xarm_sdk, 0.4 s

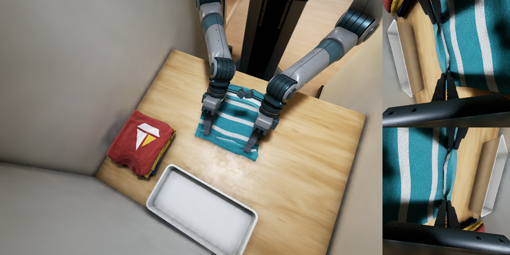R 560 -133 29, 63 -6 -78, 77 -12 63, 4. L 580 38 30, 62 -15 -77, -76 12 -63, 5. Camera 789 -23 812, -27 -21 -94, -31 94 -12
right.set_servo_cartesian([560.1, -133.0, 29.0, 140.9, -1.9, 82.5])
right.set_gripper_position(24)
left.set_servo_cartesian([580.0, 37.8, 29.5, -140.7, -2.3, -100.6])
left.set_gripper_position(33)

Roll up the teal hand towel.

right.set_servo_cartesian([559.3, -133.3, 26.0, 140.0, -1.6, 82.6])
right.set_gripper_position(0)
left.set_servo_cartesian([580.1, 38.1, 26.9, -140.1, -2.2, -100.6])
left.set_gripper_position(46)
